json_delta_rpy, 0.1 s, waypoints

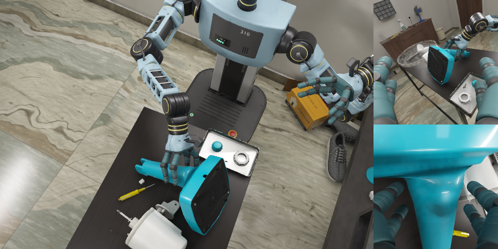R 671 71 120, 62 44 -65, 79 -34 52, 83, tips 19 -50 131, 19 49 131, -19 49 131, -19 -49 131. L 377 335 334, 80 -57 -17, -59 -73 -35, 112, tips 19 66 131, 19 -66 131, -19 -66 131, -19 66 131. Camera 1023 210 1157, -44 -17 -88, -46 89 5

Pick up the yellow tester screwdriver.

{"right": {"position": {"x": 12.9, "y": 9.3, "z": -15.0}, "rotation": {"roll": 0.1, "pitch": -0.3, "yaw": 0.0}, "thumb": {"thumb_x": 0.0, "thumb_y": 0.1, "thumb_z": -0.4}, "index": {"index_x": 0.0, "index_y": 0.0, "index_z": -0.1}, "middle": {"middle_x": 0.0, "middle_y": -0.1, "middle_z": -0.1}, "ring": {"ring_x": 0.0, "ring_y": 0.1, "ring_z": -0.1}}, "left": {"position": {"x": 0.0, "y": -0.6, "z": -0.4}, "rotation": {"roll": 0.0, "pitch": 0.0, "yaw": -0.1}}}
